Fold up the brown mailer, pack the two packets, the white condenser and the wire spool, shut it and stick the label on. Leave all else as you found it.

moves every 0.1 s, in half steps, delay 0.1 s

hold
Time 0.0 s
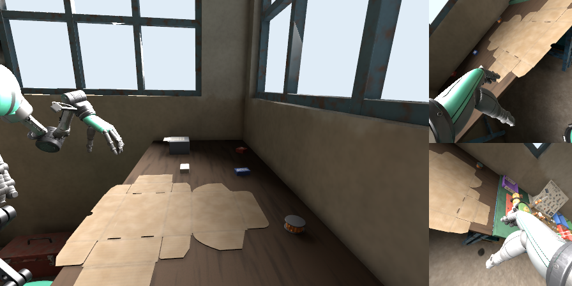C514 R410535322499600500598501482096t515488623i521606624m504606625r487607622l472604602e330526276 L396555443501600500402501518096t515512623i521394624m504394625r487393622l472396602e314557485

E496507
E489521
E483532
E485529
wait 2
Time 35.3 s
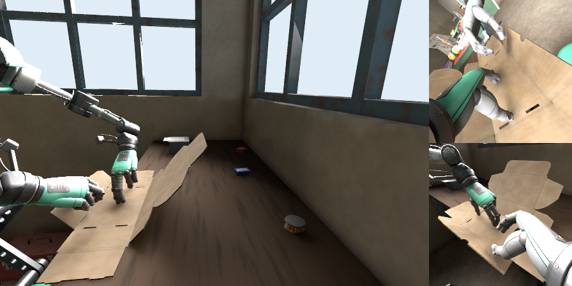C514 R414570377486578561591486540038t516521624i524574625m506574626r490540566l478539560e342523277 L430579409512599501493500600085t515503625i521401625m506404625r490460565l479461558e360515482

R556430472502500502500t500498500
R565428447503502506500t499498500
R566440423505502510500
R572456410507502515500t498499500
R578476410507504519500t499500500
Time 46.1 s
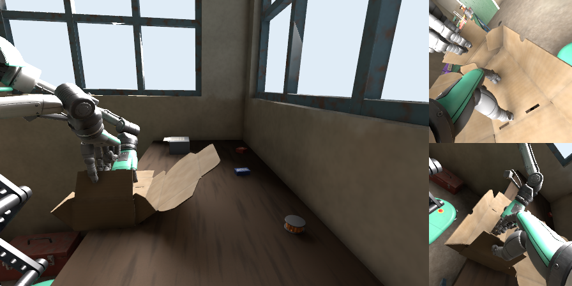C514 R425552380499600497488503599039t515520624i523574625m506574625r490540566l478539560e378505295 L430579409512599500493500600086t515503624i521401625m506404625r490460565l479461558e360515482

R502424474520502500500t500479500i500516500m500516500
R498454480538502499500t501476499i500517500m500518500
R493480485552502498500t501484500i500515500m500517500
R491494491558502499500t500491500i500509500
R490504495560506499500i500506500
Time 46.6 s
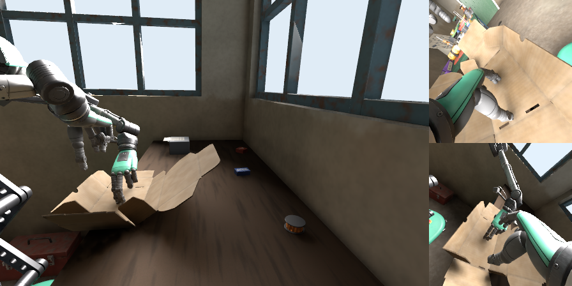C514 R424538376501598520489480597087t515494624i524596626m507596626r490540566l478539560e371504285 L430579409512599500493500600086t515503625i521401625m506404625r490460565l479461558e360515482

R490508497558508501500
R490508497556516505500
R488508497556524507500
R486510499555528509500
R486512501551530510500e423564508
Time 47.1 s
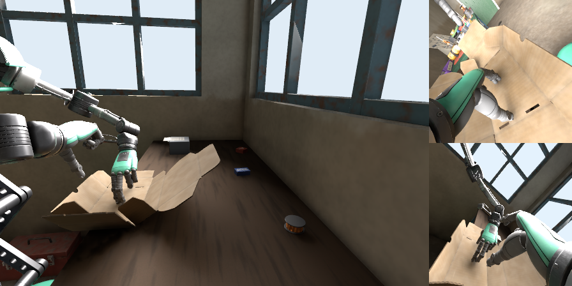C514 R421538377505575566500434575095t515492624i524602626m507601625r490540566l478539560e355516279 L430579409512599500493500600086t515503624i521401625m506404625r490460565l479461558e360515482

R486510503545536518500
R486510503536542523500
R486508505530544527500
R483506507526546528500
R483504509516546531500
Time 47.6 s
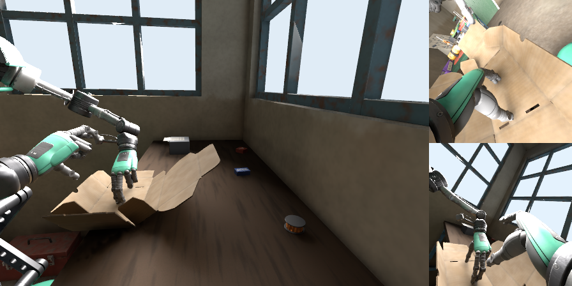C514 R418539377522549584532415541095t515492624i524602626m507601625r490540566l478539560e334529280 L430579409512599500493500600086t515503624i521401625m506404625r490460565l479461558e360515482

R485502509505544537500
R489498509497542540500
R489496511493540542500
R491494513486536543500
R493494511478530542500
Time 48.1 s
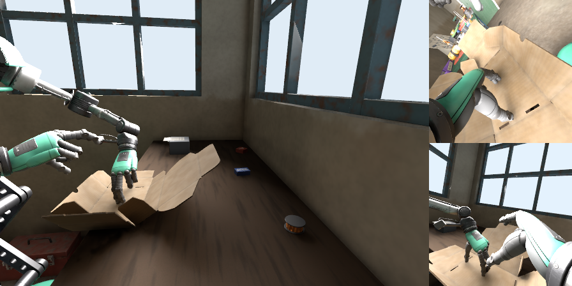C514 R414539380536556575570431518095t515492624i524602626m507601625r490540566l478539560e324527277 L430579409512599500493500600086t515503624i521401625m506404625r490460565l479461558e360515482

R495496508470526544500
R495498508466522545500
R495498510462518547500
R495498512460512547500
R497500510458506545500
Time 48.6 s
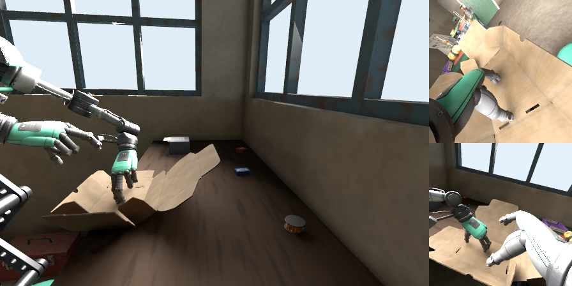C514 R412539381523584549594467512095t515492624i524602626m507601625r490540566l478539560e345520276 L430579409512599500493500600086t515503624i521401625m506404625r490460565l479461558e360515482

R497502510456500545500
R497508510456498545500
R497516508458498543500
R498536506467498531500
R500556504478498520500
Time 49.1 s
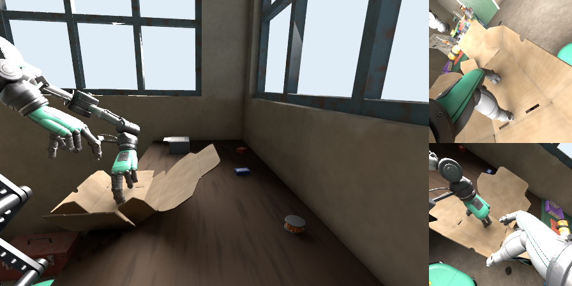C514 R409541382487598514598511515095t515492624i524602626m507601625r490540566l478539560e367521295 L430579409512599500493500600086t515503624i521401625m506404625r490460565l479461558e360515482

R502588500489500511500
R502604498496500504500
R500574498
Re493502491
R502504500
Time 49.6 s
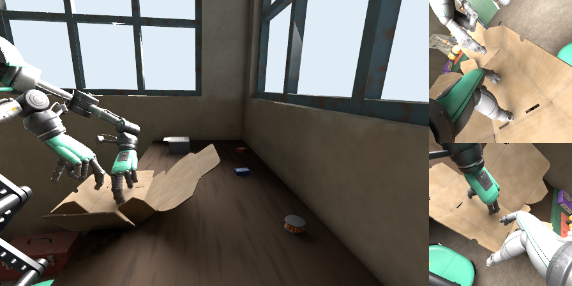C514 R408560382477597503596522515095t515492624i524602626m507601625r490540566l478539560e366525298 L430579409512599500493500600086t515503624i521401625m506404625r490460565l479461558e360515482

hold
R502506500
R500532500
R498564500
R498582500500502500500
